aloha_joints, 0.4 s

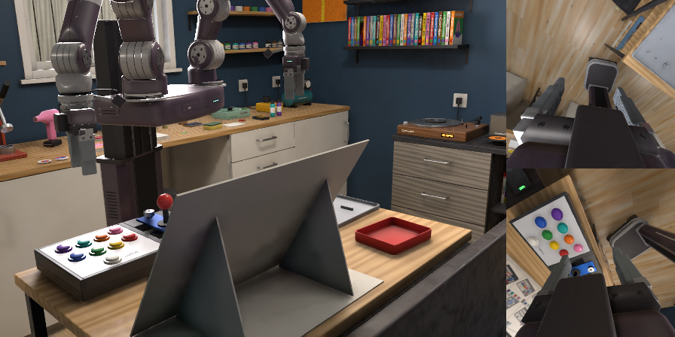R joints 77 12 44 89 0 35 47, 145 -554 1013, 0 -2 -100, -83 55 -1, 80. L joints 0 13 9 121 0 37 0, 379 190 1087, 0 0 -100, 0 -100 0, 94. Torso joints 796. Base. Camera 886 -1358 1263, -38 89 -25, 92 39 -3
[0.004, 0.235, 0.155, 2.112, -0.003, 0.640, -0.002, 1.00, 1.342, 0.209, 0.760, 1.548, 0.001, 0.607, 0.816, 0.85, 0.796, 0.000, 0.000, 0.000]

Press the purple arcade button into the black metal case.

[0.005, 0.235, 0.155, 2.112, -0.002, 0.640, -0.004, 1.00, 1.342, 0.199, 0.762, 1.561, 0.000, 0.611, 0.816, 0.85, 0.796, 0.000, 0.000, 0.000]
